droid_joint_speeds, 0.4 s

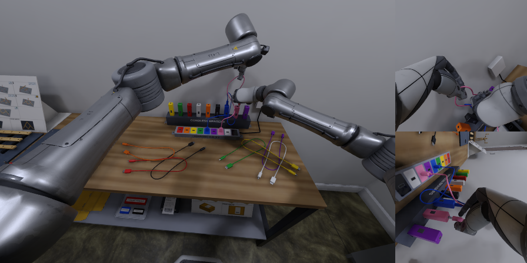R joints 59 53 -54 99 59 -34 -44, 807 -158 172, 80 0 -60, 2 100 3, 8, tips 16 33 134, 16 68 135, 7 47 80, -11 44 71. L joints 95 15 -64 63 55 -70 53, 803 -143 294, 13 -4 -99, -94 31 -14, 0, tips 19 -47 123, 20 -57 124, 7 -49 68, -11 -47 60. Torso joints 652. Base. Head 4 42. Camera 140 4 556, 73 6 -68, 7 -100 0

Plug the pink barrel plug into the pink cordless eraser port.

[0.01, 0.03, 0.01, 0.05, 0.00, -0.03, 0.03, 0.93, 0.000, 0.000, 0.000, 0.000, 0.000, 0.000, 0.000, 0.000, 0.000, 0.000, 0.000, 0.000, 0.00, 0.00, 0.00, 0.00, 0.00, 0.00, 0.00, 1.00, 0.000, 0.000, 0.000, 0.000, 0.000, 0.000, 0.000, 0.000, 0.000, 0.000, 0.000, 0.000, 0.000, 0.000, 0.000, 0.000, 0.00, 0.00]
